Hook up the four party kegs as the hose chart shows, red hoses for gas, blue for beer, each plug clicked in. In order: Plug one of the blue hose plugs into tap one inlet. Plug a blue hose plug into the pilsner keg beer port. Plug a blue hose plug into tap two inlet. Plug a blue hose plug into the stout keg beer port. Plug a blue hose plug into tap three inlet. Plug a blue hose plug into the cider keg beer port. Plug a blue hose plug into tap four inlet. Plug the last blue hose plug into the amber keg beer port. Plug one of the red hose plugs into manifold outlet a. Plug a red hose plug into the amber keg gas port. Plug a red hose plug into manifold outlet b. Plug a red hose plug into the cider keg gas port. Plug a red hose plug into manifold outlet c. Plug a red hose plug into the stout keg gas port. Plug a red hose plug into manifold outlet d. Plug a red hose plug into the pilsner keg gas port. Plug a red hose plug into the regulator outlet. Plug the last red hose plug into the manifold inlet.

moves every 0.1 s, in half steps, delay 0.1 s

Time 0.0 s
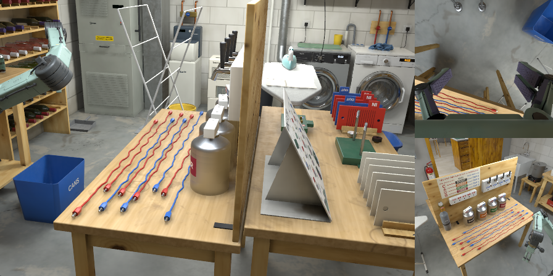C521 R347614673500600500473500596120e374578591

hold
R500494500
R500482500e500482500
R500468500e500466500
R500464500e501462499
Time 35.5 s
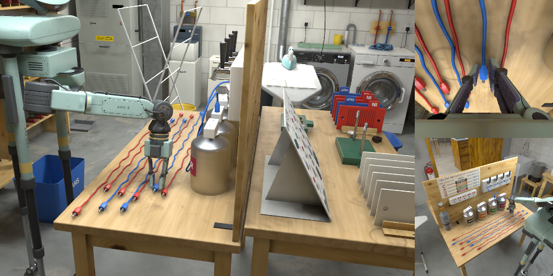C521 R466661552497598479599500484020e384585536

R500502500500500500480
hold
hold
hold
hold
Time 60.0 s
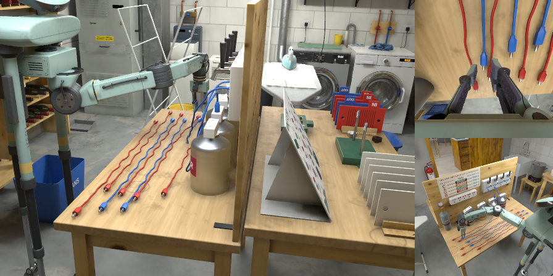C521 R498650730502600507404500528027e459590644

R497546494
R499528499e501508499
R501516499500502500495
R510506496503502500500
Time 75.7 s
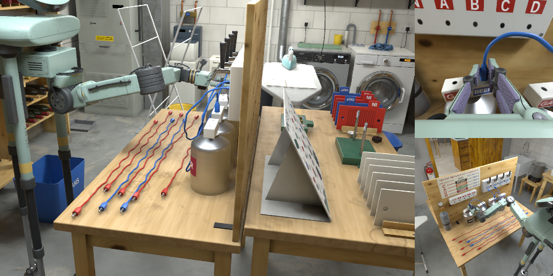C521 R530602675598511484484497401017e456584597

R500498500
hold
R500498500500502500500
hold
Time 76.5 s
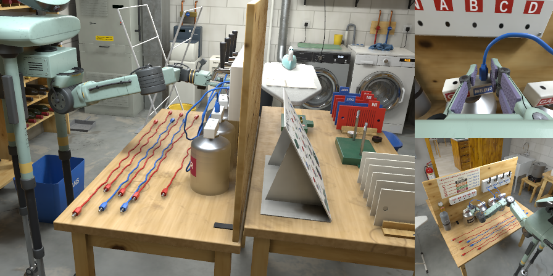C521 R529602675598510483483498401027e456584597

R432490512517500515500e497494497
R419496514525478535500
R408500510534454553500
R399500507541452569500
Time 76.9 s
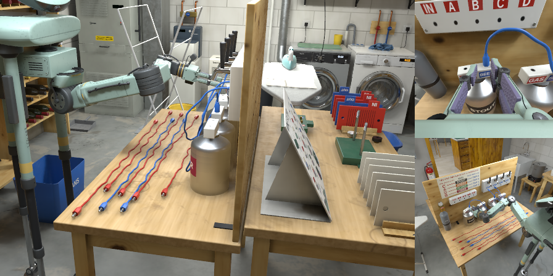C521 R515600678596528494492508401027e455583594

R398500509542464579500
R399502510540482583500
R402504499538496586500e504538493
R411508479536512582500e502534493
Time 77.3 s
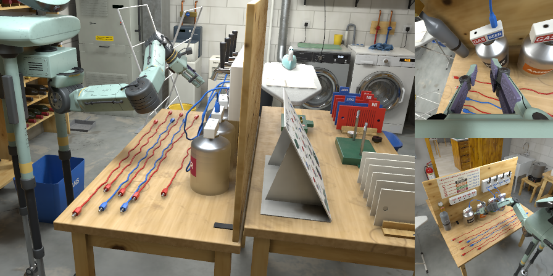C521 R494601679566570527500536407027e451593580

R422514461535524577500e492536477
R435522440534538573500e470524446
R445524425532550569500e456526428
R452524418528560564500e455536432
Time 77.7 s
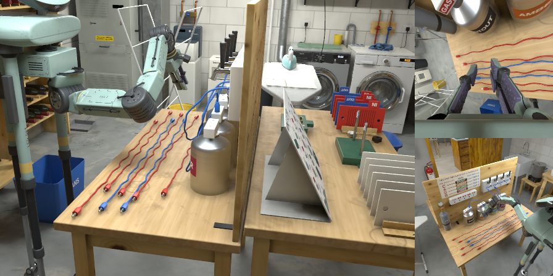C521 R479604670531587538460548422027e449600574

R454528417524566566500e452542435
R458528416518570563500
R461526416511572558500
R461526413506578558500
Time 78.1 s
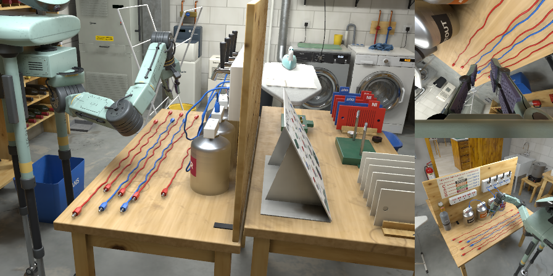C521 R470609653511590542414530459027e439607561

R465524414502580554500e420482433
R467524416497582549500e406460430
R468522414496584545500e401460437
R472520416495584541500e408470450
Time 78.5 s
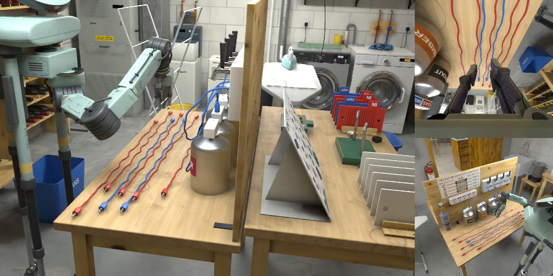C521 R463613638503591540400500507027e423605547

R474522414491586539500e410470458
R475520419488584534500e413464467
R477518417487586529500e410460472
R477516417485588525500e407456478
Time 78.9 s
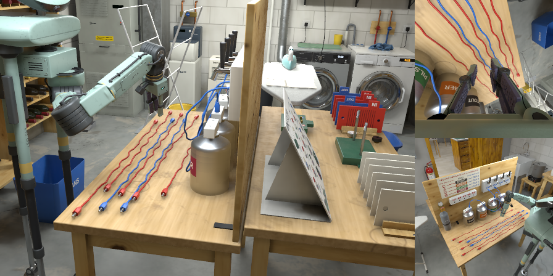C521 R457618619501594533431476568027e405599538

R477514417484590521500e410454486
R476510420484590518500e411450494
R477508417484592515500e409446501
R475506419484590512500e411442508
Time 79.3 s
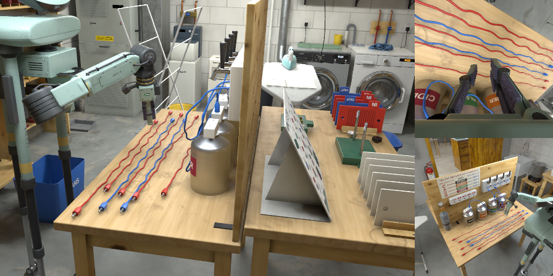C521 R453621604504597523481478596027e386590534

R474502417483592508500e418450512
R472498422483590505500e428462514
R471494420483590505500e430458520
R468490420484592504500e430448528
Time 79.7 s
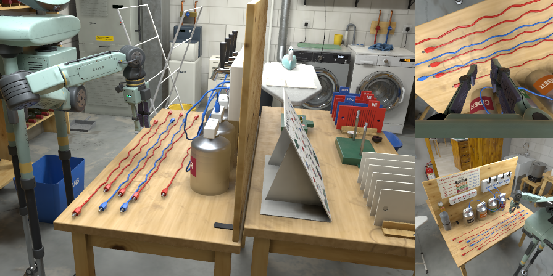C521 R447621585508600506552491585027e368581536

R468486420484594501500e441460525
R468486426483596500500e457474519
R469488430483596500500e473486512
R472488444482590501500e493494504
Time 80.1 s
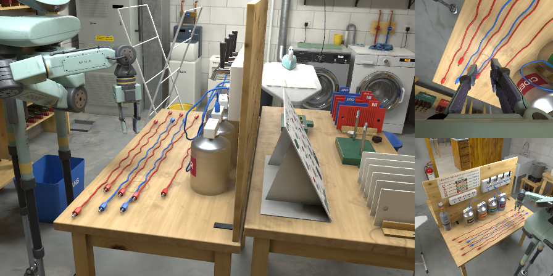C521 R441619569506599490594498534027e356573541

R478492460482578501500e506496500
R488504478487556501500e510496499
R495518491496532501500
R499516499
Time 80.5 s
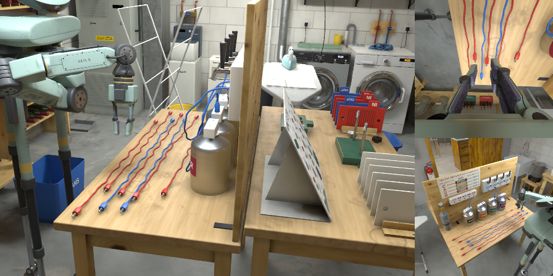C521 R437618562498598479599499489027e355572541

R500508500
hold
R500500500
hold
Re506516492
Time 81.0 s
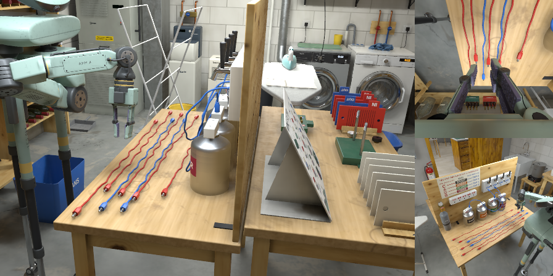C521 R437620562497598480599500484027e355572541

Re513530485
hold
hold
hold
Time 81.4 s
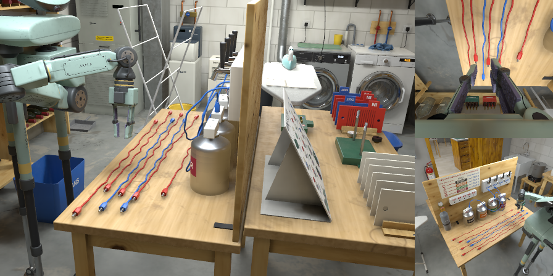C521 R437620562497598480599500484027e357576539

B500499500
B500495500
B500489500
B500481500
B500474500
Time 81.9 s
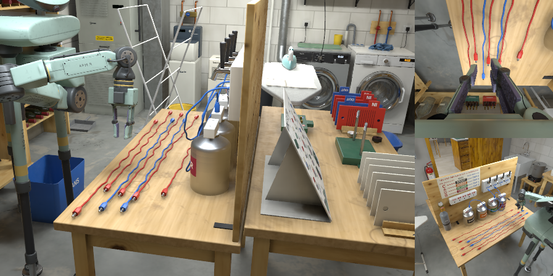C521 R436620560497598479599500484027e357576537

B500468500
B500464500
B500460500
B500459500
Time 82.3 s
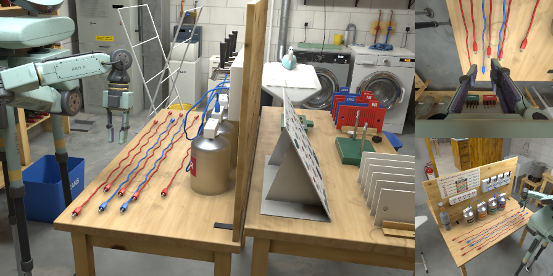C521 R434620548497598479599500484027e355576525

B500458499
B500458499
B500461500
B500464500
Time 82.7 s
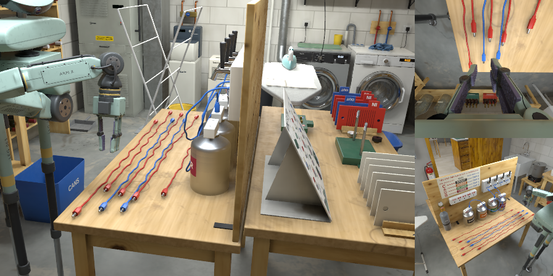C521 R432620533497598480599500484027e352576508

B500469500
B500474500
B500481500
B500488500
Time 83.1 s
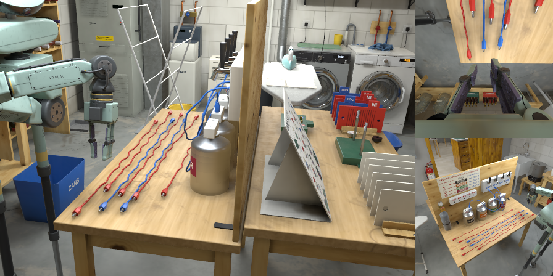C521 R429620517497598480599500484027e349576495

hold
hold
B500500500
R500510500
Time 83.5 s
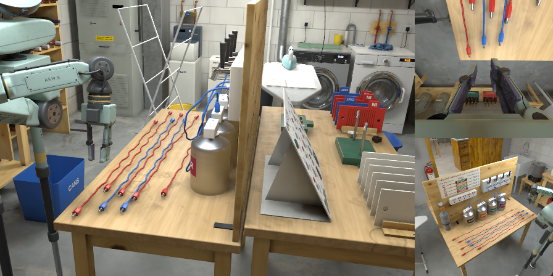C521 R429620515497598480599500484027e349576492

R500522500
R501538501
R501552504
R501562504
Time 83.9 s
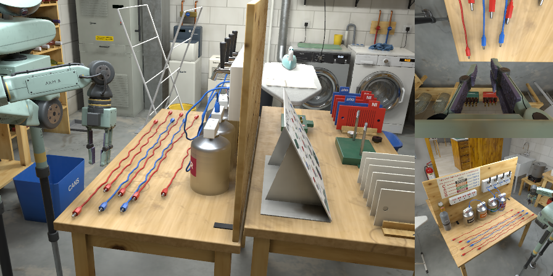C521 R429624515497598480599500484027e349578491

R501560504
R501544504
R501528501
R500514500
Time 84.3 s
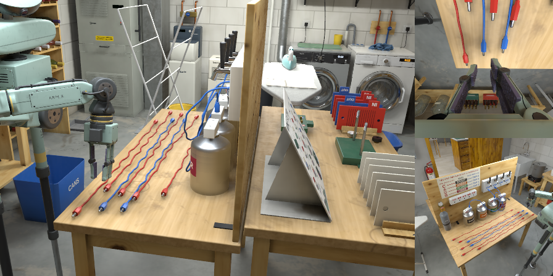C521 R429636516497598480599500484027e350583489

hold
hold
hold
R501512504e504496502
R503530509
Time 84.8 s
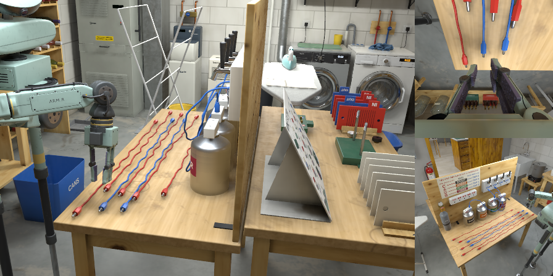C521 R429637516497598480599500484027e350584489

R502554514
R501572518
R501580518
R501572513
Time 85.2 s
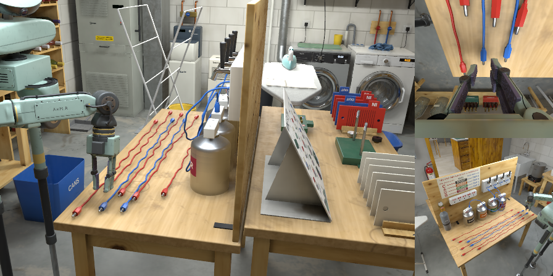C521 R429647518497598480599500484027e352587488

R501554507e510518496
R500538503
R499524501
R500512500
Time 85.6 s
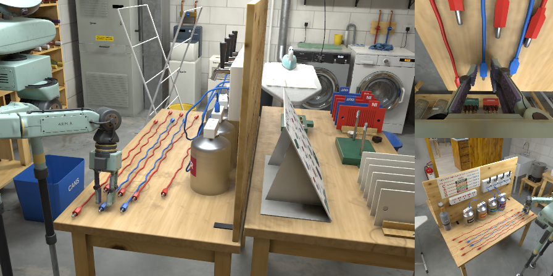C521 R430659520496598480599500484027e354592486

R500504500
R500502500500500500473
hold
hold
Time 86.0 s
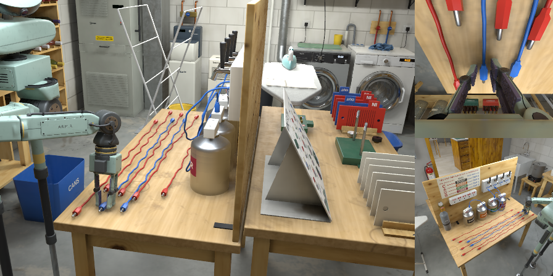C521 R430661520497598480599500484026e354593486

hold
hold
hold
hold
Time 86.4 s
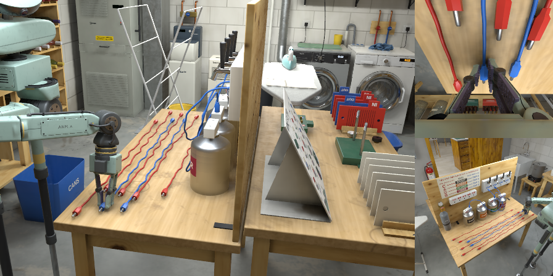C521 R430661520497598480599500484016e354593486

hold
hold
hold
R501492499
R507480499503498500500
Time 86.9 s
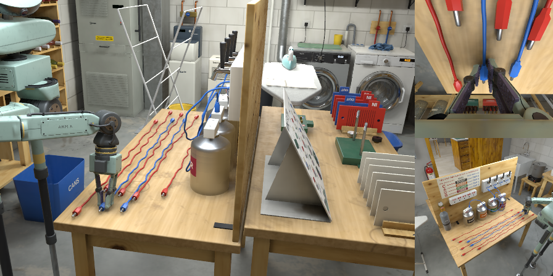C521 R430661520497598480599500484015e354593486

R521462496507494499500
R535444497513488496500
R551426496519480493500
R561414497526474489500
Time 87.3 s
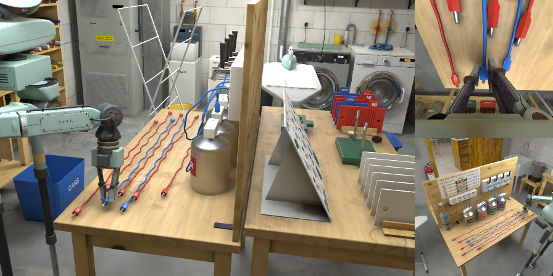C521 R432655520498598483599500487015e355592486

R566402500531470487500e520506498
R562400504533468485500e524508496
R561396506533466482500e531512495
R561396506536464480500e540516495
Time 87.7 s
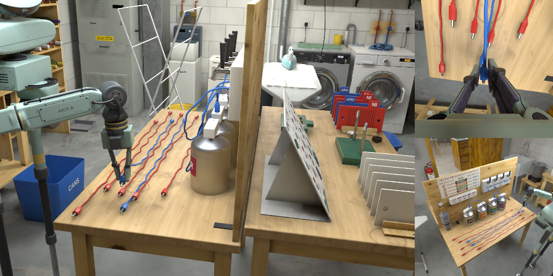C521 R446634520508600505599492508015e358593486

R561394506534464478500
R562392507535464475500
R559394507532468472500
R559394507532468470500e558508503
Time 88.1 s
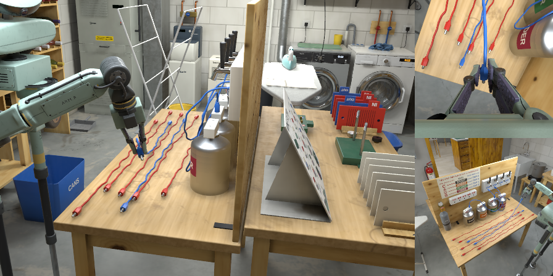C521 R458612521518593532592473528015e368596485

R559396510530470468500e562502507
R558400514529470467500e563504509
R552422525528472465500e558518508
R547438535528474462500e548532507
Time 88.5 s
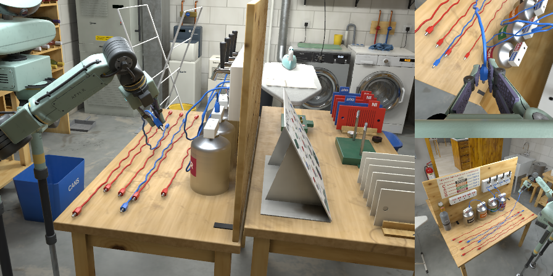C521 R469593522526581553578450537015e381596487

R541462552529476461500e541556505
R535480563531478460500e531572504
R531492573529478458500
R528496573526482458500
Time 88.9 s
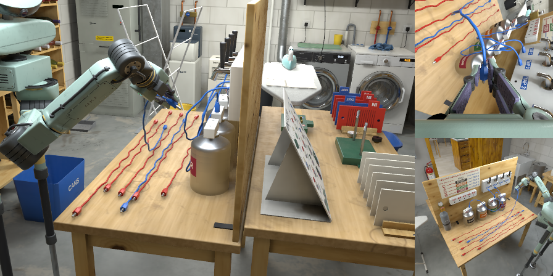C521 R478582533533557575551422537015e390606488

R529498574525484457500
R535500569526486458500
R550502552522488462500e542570529
R566504534519492468500e549546531
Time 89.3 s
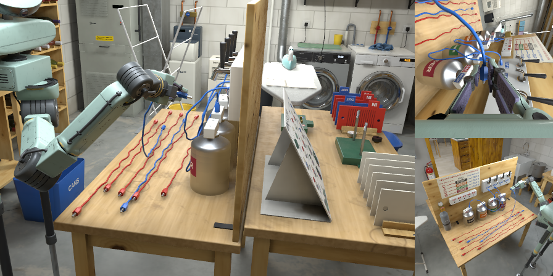C521 R485581547537532587521406526015e396624491

R583506512513496476500
R592508498510498485500
R585506491507500490500
R571504490503500494500
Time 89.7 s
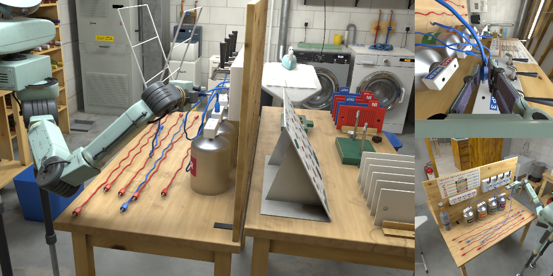C521 R500582551537516592503401516015e408630498

R547502491
R527498494e513482505
R511498497500502500500
hold
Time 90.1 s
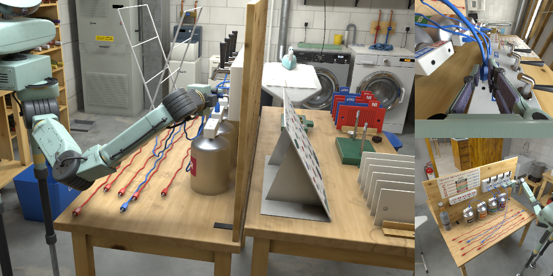C521 R511583550537513592500401514015e415627502

R500500500
hold
hold
hold
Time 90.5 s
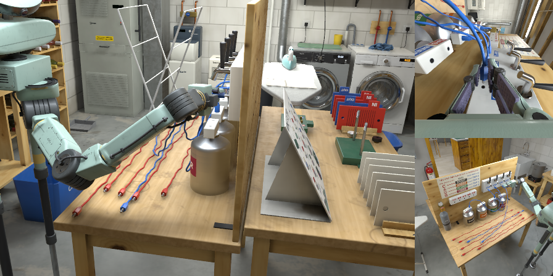C521 R512582549537513592500401514015e415626502

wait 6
R507502499
R514502498
R517500498500500497500
R516500496
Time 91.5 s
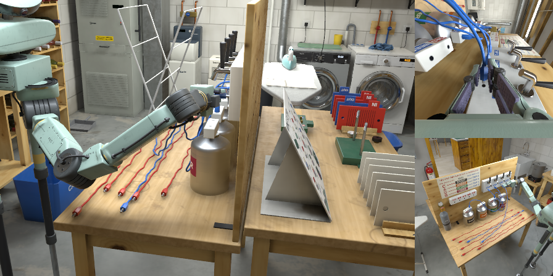C521 R513583549537513592500401514015e416626502

R514500498500500500500
R511500497
R510500499
R509500497
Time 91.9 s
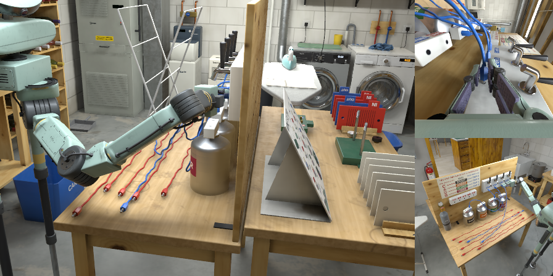C521 R516583549537513592499401514015e419624504

hold
hold
hold
R507502499500502500500
R511502497
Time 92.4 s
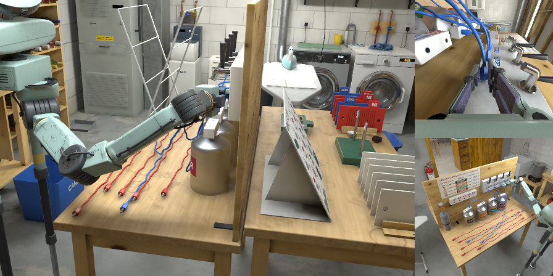C521 R517583548537513592499401514015e419624504

R514502498
R517502498
R516504496501504501500
R518504496
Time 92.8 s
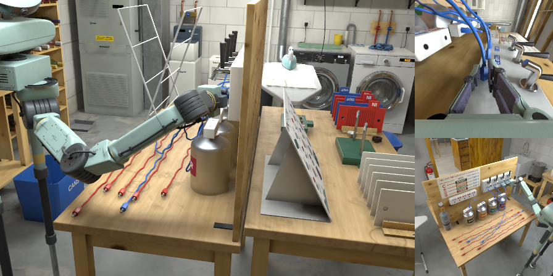C521 R518583548537513592499401514015e421623505

R521506493500506500500
R524506494
hold
hold
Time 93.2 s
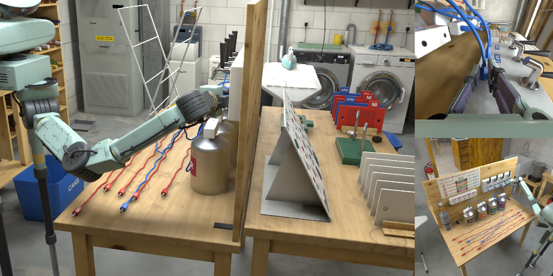C521 R520583548537513592499401514015e422622506

R509504497500504500500
R501502501500502500512
R499502501
R499500501
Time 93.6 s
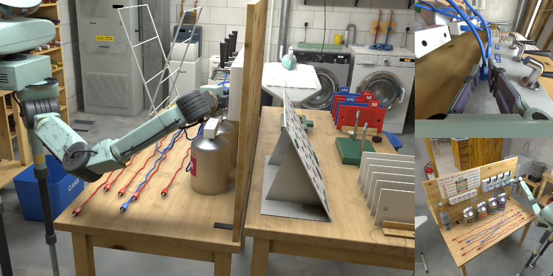C521 R520583548537513592499401514019e422622506

hold
R500500500500500500500
hold
R500500500
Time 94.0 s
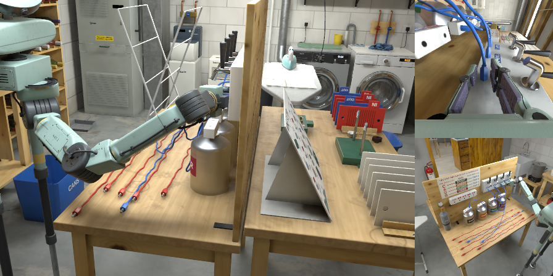C521 R520583548537513592499401514027e421623505

hold
hold
R495500491
R485498484e488494487
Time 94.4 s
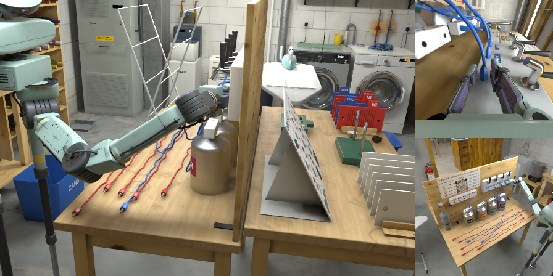C521 R520583548537513592499401514027e421623506

R467494474499500499500
R448490469496500496500
R423486471490498493500
R402482478486496488500
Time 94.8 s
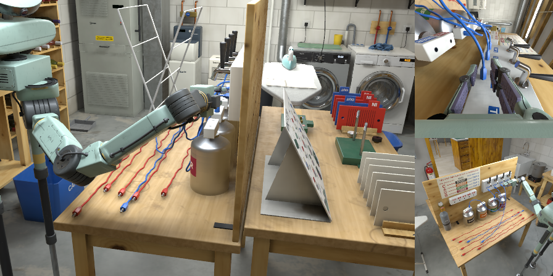C521 R512581543538514592498401516027e417623502

R387480492481494485500e433512464
R384484506476492484500e433508467
R390490530471490484500e444500473
R407498553466488485500e459492481
